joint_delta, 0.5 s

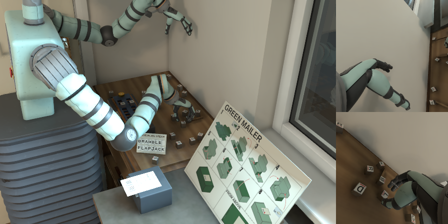R joints 33 24 -33 99 37 -102 87, 522 -148 54, 0 0 -100, 98 -21 0, 30, tips 13 18 104, 20 60 105, 5 61 106. L joints 66 15 -11 90 69 -123 40, 597 76 335, 18 13 -98, -81 58 -7, 81, tips 12 10 103, 20 -89 104, 5 -89 105. Torso joints 275. Base. Camera -42 -1314 933, 33 77 -55, 92 -39 0

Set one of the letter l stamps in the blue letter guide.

R495500488482480531495490t500505500i500494500m500494500 Lt500500500i500500500m500499500 B500500500
